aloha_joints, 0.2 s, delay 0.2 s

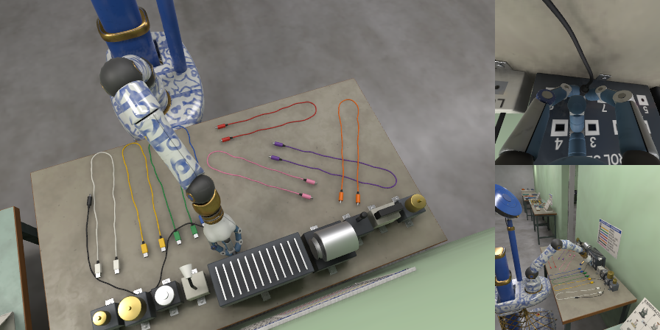R joints 9 35 25 93 -32 22 -39, 691 113 44, 56 13 -82, 20 94 28, 13, tips 0 -3 143, 7 18 140, 17 -11 96. Torso joints 402. Base. Camera 863 78 1086, -37 15 -92, 33 94 2
[0.149, 0.607, 0.439, 1.620, -0.556, 0.385, -0.680, 0.09, 0.000, -0.003, 0.143, 0.007, 0.018, 0.140, 0.017, -0.011, 0.096, 0.402, 0.000, 0.000, 0.000]

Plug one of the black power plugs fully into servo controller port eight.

[0.140, 0.635, 0.434, 1.575, -0.562, 0.396, -0.686, 0.11, 0.000, 0.014, 0.131, -0.007, -0.011, 0.122, 0.018, -0.011, 0.095, 0.402, 0.000, 0.000, 0.000]
